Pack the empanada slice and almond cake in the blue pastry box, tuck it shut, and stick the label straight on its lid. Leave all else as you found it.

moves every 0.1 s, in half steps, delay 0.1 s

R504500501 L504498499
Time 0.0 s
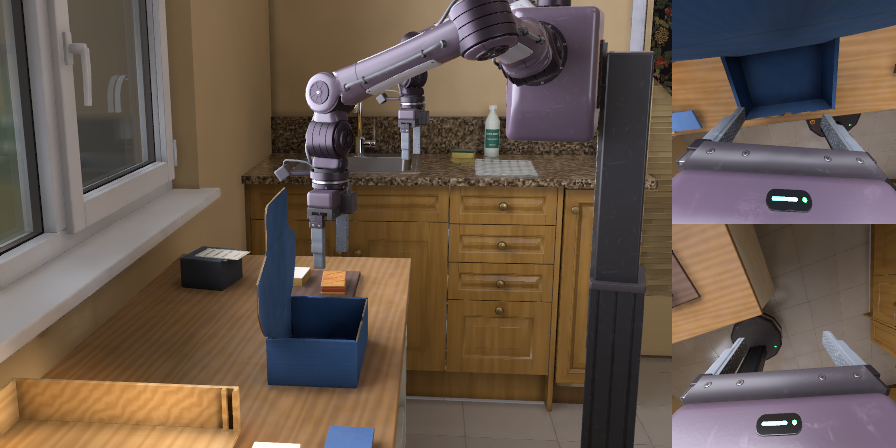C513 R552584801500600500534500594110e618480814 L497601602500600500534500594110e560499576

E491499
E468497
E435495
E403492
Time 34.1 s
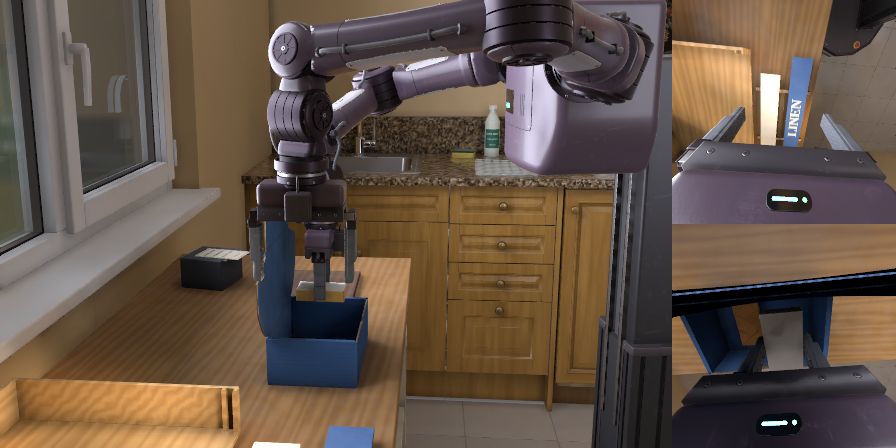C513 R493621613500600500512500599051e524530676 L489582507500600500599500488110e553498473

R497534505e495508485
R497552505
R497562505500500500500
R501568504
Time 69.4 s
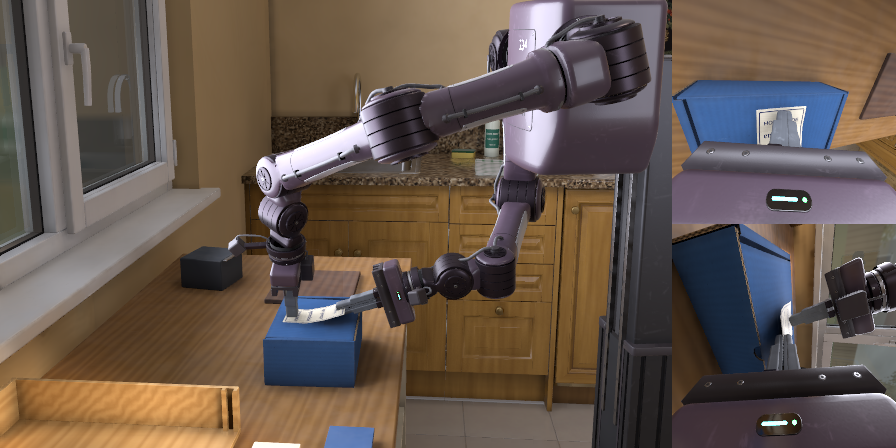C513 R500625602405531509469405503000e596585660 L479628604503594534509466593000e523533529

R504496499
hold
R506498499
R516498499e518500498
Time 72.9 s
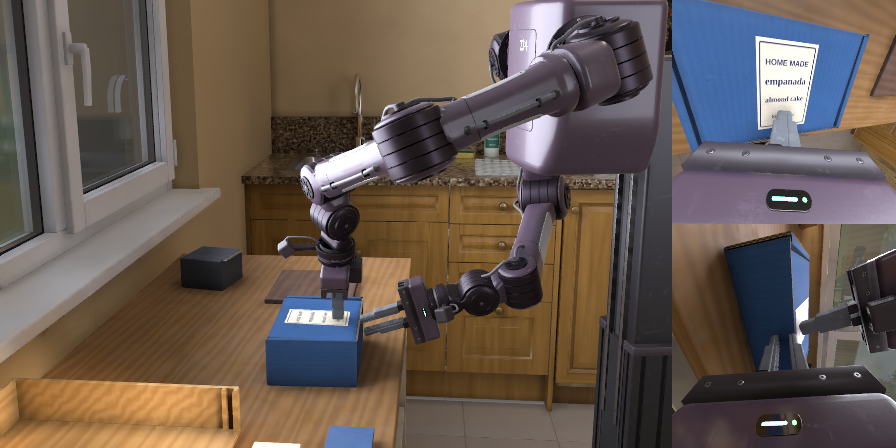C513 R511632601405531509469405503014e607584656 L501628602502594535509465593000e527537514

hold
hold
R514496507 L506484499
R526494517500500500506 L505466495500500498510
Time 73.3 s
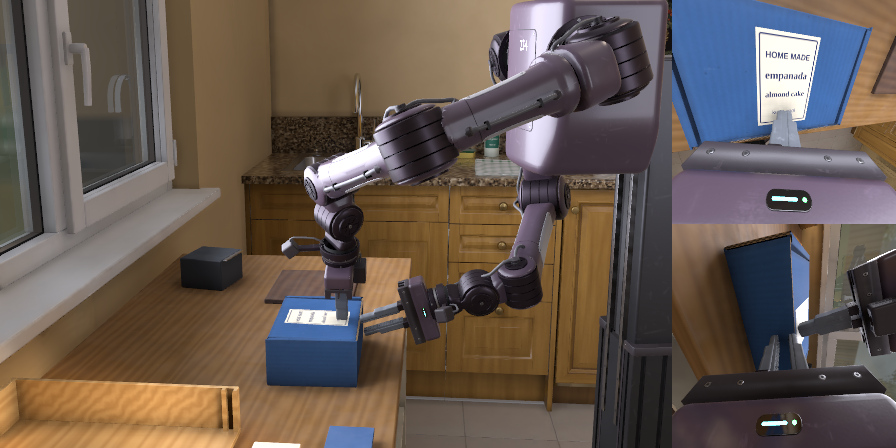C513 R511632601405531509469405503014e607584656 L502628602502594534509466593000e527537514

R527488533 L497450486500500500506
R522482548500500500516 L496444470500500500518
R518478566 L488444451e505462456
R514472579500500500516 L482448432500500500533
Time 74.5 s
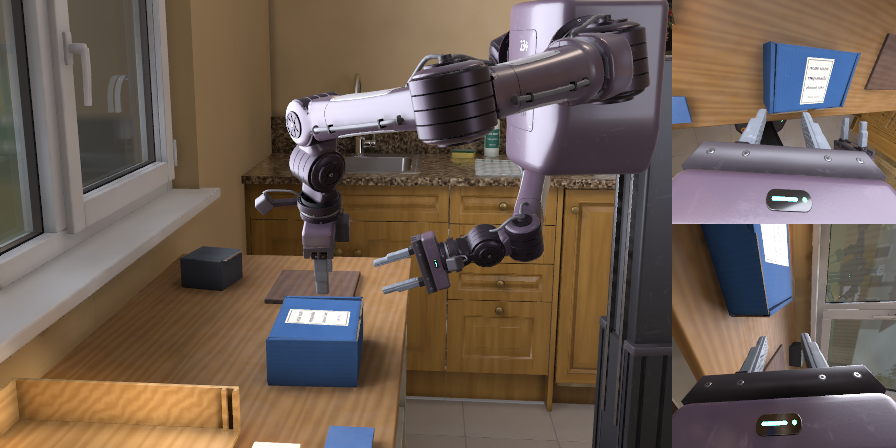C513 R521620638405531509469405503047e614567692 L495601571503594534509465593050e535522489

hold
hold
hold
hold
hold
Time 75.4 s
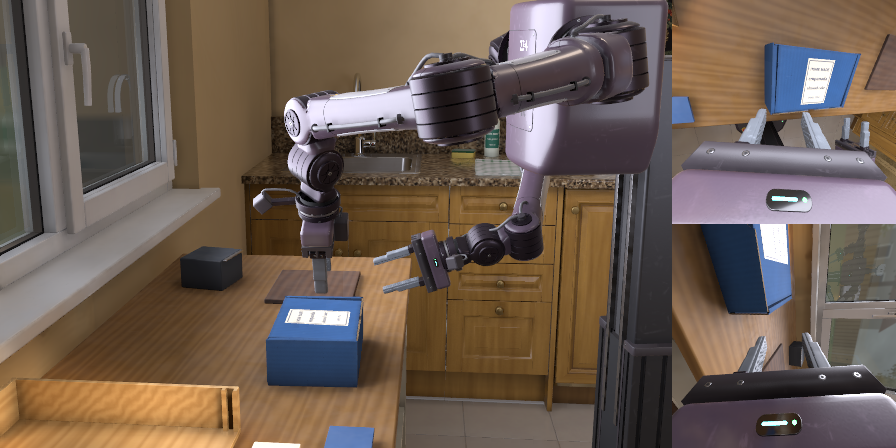C513 R521620638405531509469405503050e614566692 L494601570503594534509466594050e535522489

hold
hold
hold
hold
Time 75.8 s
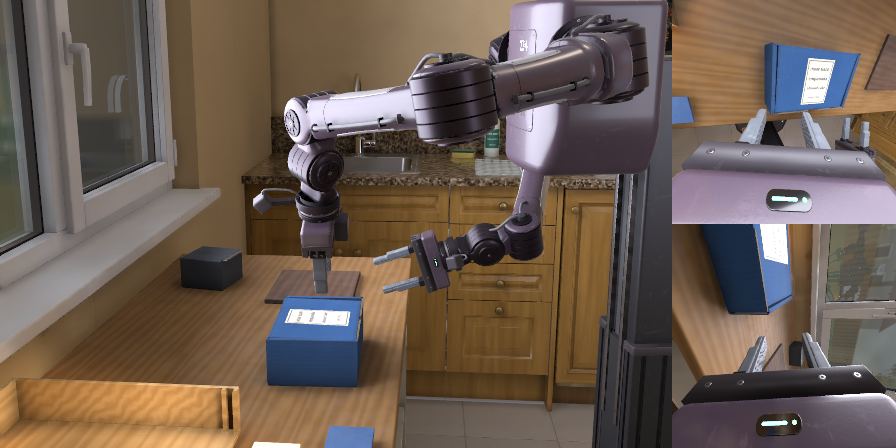C513 R521620638405531509469405503050e614566692 L494601570503594534509466594050e535522489

done
